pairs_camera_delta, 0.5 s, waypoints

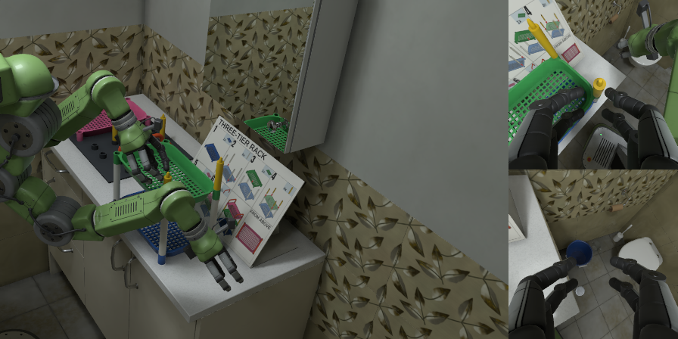R -61 267 1427, 49 77 41, 26 32 -91, 49, tips 19 -32 146, 18 33 147, -18 32 147, -18 -33 147. L -254 9 1483, 43 81 41, -19 52 -83, 30, tips 18 24 147, 18 -22 147, -18 -21 147, -18 21 147. Base. Camera 1142, 14 -83 -54

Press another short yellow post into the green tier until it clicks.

R: position x=+0 y=+0 z=+1 grip=+1 thumb thumb_x=+0 thumb_y=+0 thumb_z=+0 index index_x=+0 index_y=+0 index_z=+0 middle middle_x=+0 middle_y=+0 middle_z=+0 ring ring_x=+0 ring_y=+0 ring_z=+0 | L: position x=-26 y=-104 z=+148 rotation rx=+3.0 ry=-18.9 rz=-7.4 grip=-1 thumb thumb_x=+0 thumb_y=-2 thumb_z=+0 index index_x=+0 index_y=-1 index_z=+0 middle middle_x=+0 middle_y=-2 middle_z=+0 ring ring_x=+0 ring_y=+1 ring_z=+0 | base forward=+0 left=+0 turn_left=+0.0
